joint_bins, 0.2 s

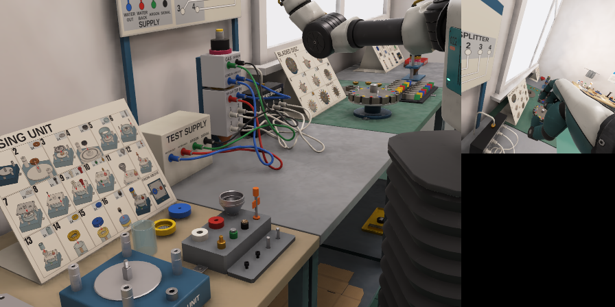R joints 74 48 73 -41 -105 53, 339 -709 552, 9 -51 -85, -44 -79 43, 24, tips 16 20 107, 16 74 107, 7 44 74, -10 40 66, -21 39 59. Torso joints 335. Base. Camera 429 850 548, 5 -94 -34, -100 -4 -4

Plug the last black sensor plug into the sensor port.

done
